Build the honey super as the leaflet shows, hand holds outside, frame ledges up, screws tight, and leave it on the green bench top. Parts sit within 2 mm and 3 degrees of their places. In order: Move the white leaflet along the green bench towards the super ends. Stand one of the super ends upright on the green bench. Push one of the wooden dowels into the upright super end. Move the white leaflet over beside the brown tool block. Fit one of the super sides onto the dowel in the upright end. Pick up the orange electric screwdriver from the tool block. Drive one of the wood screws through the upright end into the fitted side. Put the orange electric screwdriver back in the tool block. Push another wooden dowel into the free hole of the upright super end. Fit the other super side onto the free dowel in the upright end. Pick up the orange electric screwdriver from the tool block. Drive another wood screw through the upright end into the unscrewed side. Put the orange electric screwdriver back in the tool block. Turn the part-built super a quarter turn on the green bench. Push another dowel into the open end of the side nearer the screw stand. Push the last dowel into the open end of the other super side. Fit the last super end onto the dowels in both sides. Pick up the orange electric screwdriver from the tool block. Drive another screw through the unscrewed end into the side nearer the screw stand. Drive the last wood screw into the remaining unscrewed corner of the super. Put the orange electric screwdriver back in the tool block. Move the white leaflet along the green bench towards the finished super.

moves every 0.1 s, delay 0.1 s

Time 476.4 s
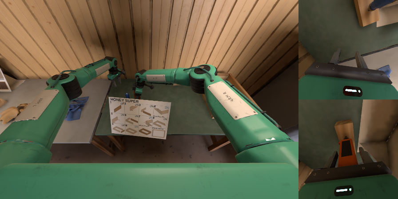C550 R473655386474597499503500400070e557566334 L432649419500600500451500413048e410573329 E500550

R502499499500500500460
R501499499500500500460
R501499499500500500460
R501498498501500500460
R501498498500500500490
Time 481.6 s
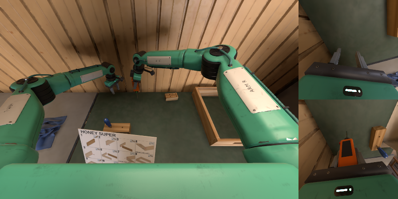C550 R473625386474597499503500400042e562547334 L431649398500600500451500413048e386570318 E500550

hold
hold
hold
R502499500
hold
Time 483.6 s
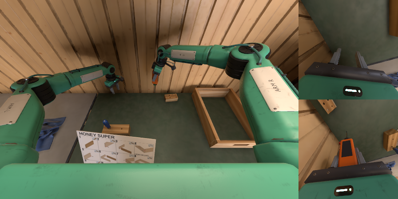C550 R512621404476597507473500404042e586545332 L432649399500600500451500413048e387570319 E500550

R550499520501511500500
R547504519500510500500
R543513517500510500500
R537521515501509500500
R521528508501506500500
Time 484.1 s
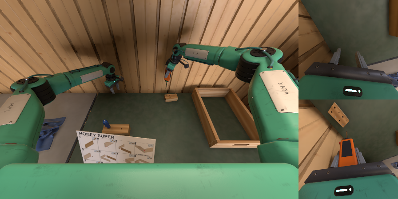C550 R536623415477597511455500411042e595548329 L432649399500600500451500413048e387570319 E500550

R508528502
R500519498500500500500
R499508498
R499501498
R500500498
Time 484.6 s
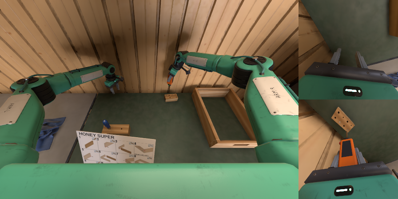C550 R542635417477597513451500413042e595555329 L432649399500600500451500413048e387570319 E500550

R501499498
hold
R500498498
hold
hold
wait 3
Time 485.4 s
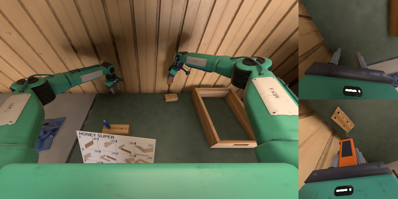C550 R541636417477597513451500413042e595555329 L432649399500600500451500413048e387570319 E500550

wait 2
R496503497501501501500
R494508497501502502500
R495510497
R498508498
R499504498
hold
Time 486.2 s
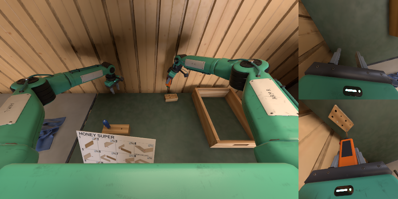C550 R539640417476596514449500414042e594558329 L432649399500600500451500413048e387570319 E500550

hold
hold
R501498498
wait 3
R501501498
R501505498
R501506498500501500500
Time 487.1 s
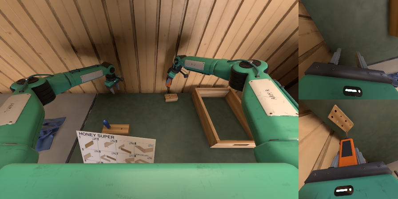C550 R540641417476596514449500414042e594558330 L432649399500600500451500413048e387570319 E500550

R501505499
R501503499
R500502498
R500502498
R500501498
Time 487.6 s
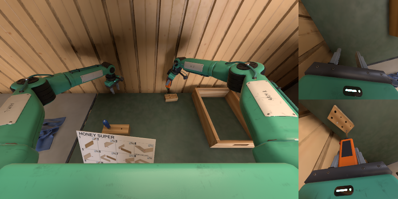C550 R540645417476596514448500414042e594560330 L432649399500600500451500413048e387570319 E500550

R501501498
hold
hold
hold
hold
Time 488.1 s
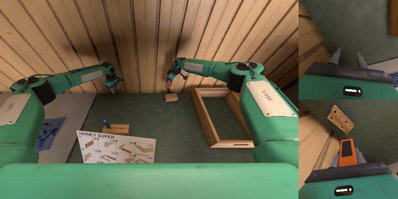C550 R540645417476596514448500414042e594561330 L432649399500600500451500413048e387570319 E500550

hold
R500500498
R500499498
R500498498
R501493498
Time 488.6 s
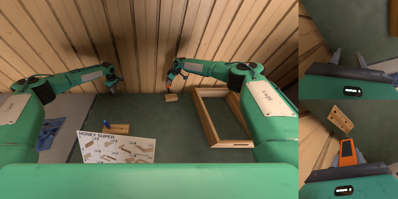C550 R540645417476596514448500414042e594561330 L432649399500600500451500413048e387570319 E500550

R501488498
R500480498
R500474498
R500470498
R500470499
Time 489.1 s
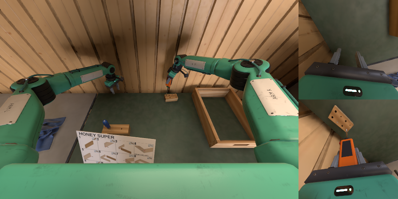C550 R540637417476596514448500414042e596555329 L432649399500600500451500413048e386570319 E500550

R500480499
R500491498
hold
hold
hold
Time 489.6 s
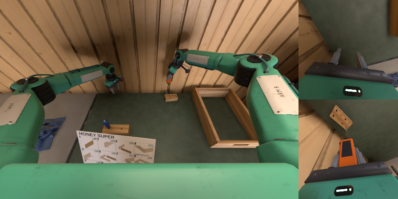C550 R540631417476596514448500414042e596552329 L432649399500600500451500413048e387570319 E500550

R501483488e505487498
R501468479
R501459474
R501461472
R501463474
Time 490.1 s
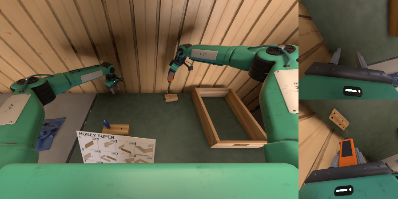C550 R540619409476596515448500414042e603544326 L432649399500600500451500413048e386570319 E500550

R500463475
R500463475
R500465477
R500478485
R500490493
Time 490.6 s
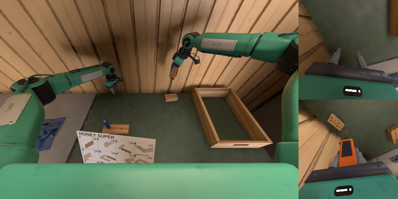C550 R540601397476596514448500414042e613531318 L432649399500600500451500413048e387570319 E500550

R500498498
hold
hold
hold
B500500498
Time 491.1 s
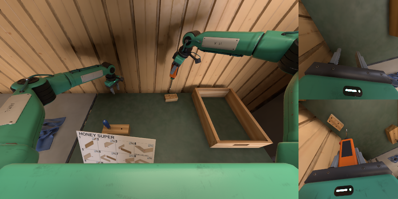C550 R540601397476596514448500414042e613531318 L432649399500600500451500413048e387570319 E500550

B499500492
B498501482
B496501473
B495501463
B494502454
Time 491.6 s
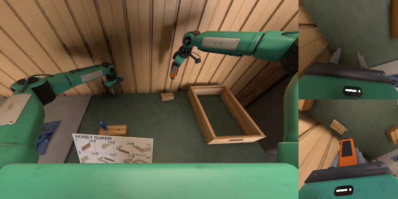C550 R540601397476596514448500414042e612531319 L432649399500600500451500413048e386570317 E500550

B494502446
B493502440
B492503434
B490504427
B490503423
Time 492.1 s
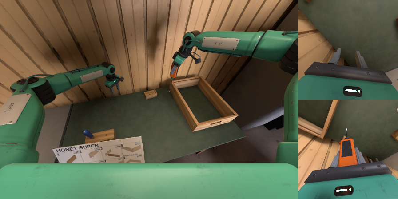C550 R540601397476596514448500414042e610531321 L432649399500600500451500413048e384570316 E500550

B490503420
B490503417
B490504415
B490504416
B490504419
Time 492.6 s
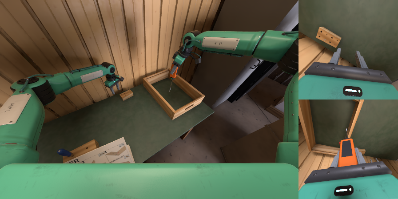C550 R540601397476596514448500414042e609531322 L431649399500600500451500413048e383570316 E500550

B490503421
B490503423
B491503429
B492503435
B493502441
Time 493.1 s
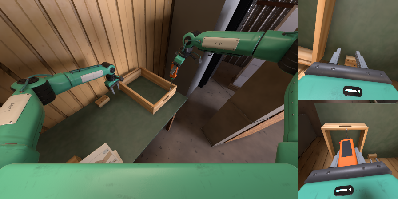C550 R540601397476596514448500414042e610531321 L431649399500600500451500413048e384570317 E500550

B493502447
B494502456
B496501464
B497501475
B498501484
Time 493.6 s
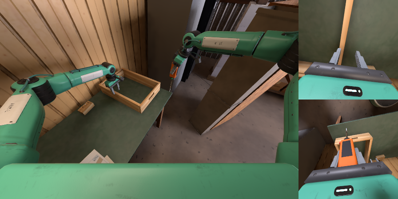C550 R540601397476596514448500414042e611531320 L431649399500600500451500413048e385570319 E500550

B499500493
hold
hold
hold
R499503493503493501500 L502499497500492500500
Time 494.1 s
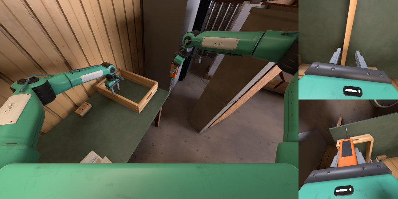C550 R540601397476596514448500414042e613531318 L432649399500600500451500413048e387570319 E500550

R498508487507486502500 L503499496500484500500
R498511484508483502500 L505499496500481500500
R498511484508483502500 L505499496501481500500
R498512485508483502500 L504499496500481501500
R498511485509483501500 L503499497500481501500
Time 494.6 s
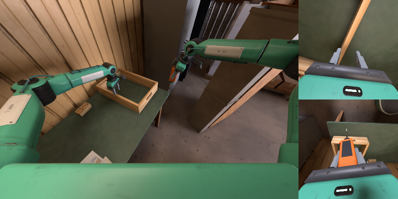C550 R538607390468593519474511404042e620536314 L433649398500600500481500402048e386571319 E500550

R498511485509483501500 L504499497500481500500e505500503
R499511484509483501500 L504500496500481500500e505500503
R499511484510484501500 L504499496500481500500e504500502
R499511484510484501500 L505498496501481500500
R500512484510484501500 L504498497501481500500
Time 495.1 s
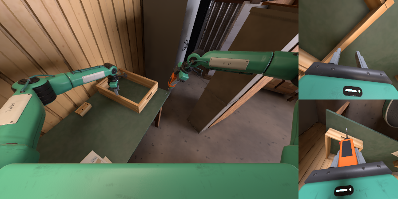C550 R538613383461589524501526403042e627540310 L435649397500600500513500401048e387571319 E500550

R499511485511484501500 L504499497500481500500
R499512484511485500500 L504500496500481500500
R500512484511485500500 L504499496500481500500
R500512484512485500500e509509492 L504499496500481500500
R500511485512485500500 L504499496500481500500
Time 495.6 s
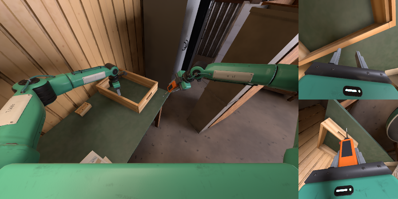C550 R537621375452583529530547417042e635548304 L438649395500600500549500413048e387572319 E500550

R499512484512485499500 L504499496500481500500
R500514484512486499500 L503499497500481500500
R500513485513486499500 L504498497500481500500
R500513485513486499500 L504498496501481500500e504498504
R500512485513486499500 L504499496501482500500
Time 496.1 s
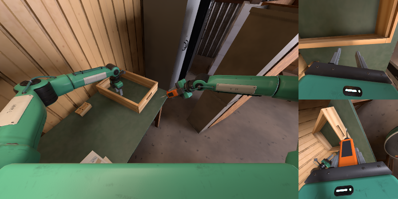C550 R537629368444576533550563440042e639553299 L440649394500600500577500436048e387572319 E500550

R500513485513486499500 L504499497500481500500
R500514486514487499500 L504499496500481500500
R500514486514487499500e503509495 L504499496500481500503
R500514486514487498500e503506496 L503499496500481500500
R499513486514488498500 L504499497500481500500
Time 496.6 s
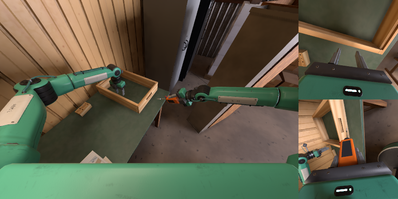C550 R537636362438569536562572468042e642558295 L442650393500600500593500463048e387572320 E500550

R499515485515488498500 L504500497500481500500
R499513487515488498500 L504498497500481500503
R500514487515489498500 L504499496500481501500
R499515487515489498500 L504499496501481500500e504500502
R499515487515489497500 L504500496501481500500e504500502
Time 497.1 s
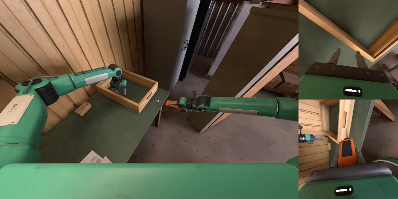C550 R537644355432561540568573502042e645565291 L444649392499600499600501497051e388573320 E500550

R498514488516489497500 L503500497500481500500e504500502
R498515489516490498500 L503500496500482500500
R498515489516490498500 L503499497500481500500
R498514489516490497500 L503500497500481500500
R498514489517491497500 L504500496500481500500
